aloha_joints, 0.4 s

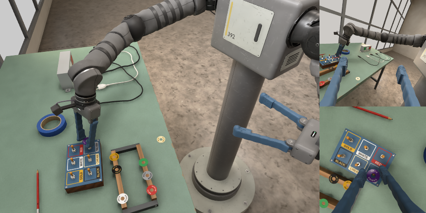R joints 75 15 -75 58 -142 93 -2, 725 -90 90, 25 7 -97, 28 -96 0, 33. L joints -2 32 35 123 -92 109 -74, 362 267 309, 23 -97 -7, -96 -24 12, 124. Camera 795 485 736, -41 -60 -69, -83 56 0
[-0.038, 0.557, 0.603, 2.155, -1.601, 1.899, -1.294, 1.00, 1.314, 0.256, -1.313, 1.010, -2.480, 1.620, -0.041, 0.26]

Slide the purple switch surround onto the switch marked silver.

[-0.037, 0.557, 0.603, 2.155, -1.601, 1.899, -1.294, 1.00, 1.302, 0.254, -1.314, 1.004, -2.483, 1.608, -0.035, 0.24]
